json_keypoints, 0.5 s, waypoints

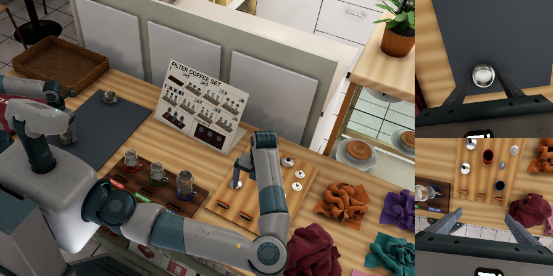R 429 -521 237, 0 0 -100, 0 -100 0, 128. L 441 378 46, 0 0 -100, 0 -100 0, 80. Base. Camera -382 -718 1381, 61 29 -73, 46 -89 3
{"right": {"points": [429.0, -521.5, 356.6, 428.6, -447.3, 236.7, 428.5, -595.3, 236.5]}, "left": {"points": [441.2, 378.4, 166.4, 441.3, 328.2, 46.4, 441.0, 428.6, 46.4]}, "base": [0.0, 0.0, 0.000]}

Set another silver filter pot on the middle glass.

{"right": {"points": [428.4, -522.3, 356.9, 428.5, -447.8, 237.2, 428.4, -595.8, 236.6]}, "left": {"points": [440.0, 378.4, 160.4, 440.9, 328.1, 40.5, 440.3, 428.5, 40.4]}, "base": [-0.1, -0.1, 0.000]}
